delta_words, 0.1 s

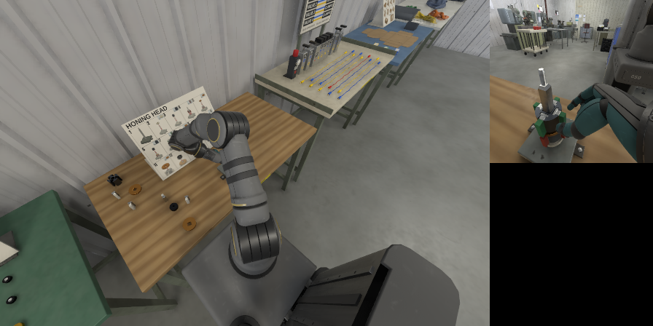R -85 631 510, 42 75 51, 72 5 -69, 19, tips 13 17 105, 13 61 106, 6 37 60. Base. Camera 761, 0 80 61, 100 0 0

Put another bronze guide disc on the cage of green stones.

R left 19 up 17 near 26 tipnear 2 cw 3 tipleft 1 open 24t500481500i500518499m500499501 B500500500
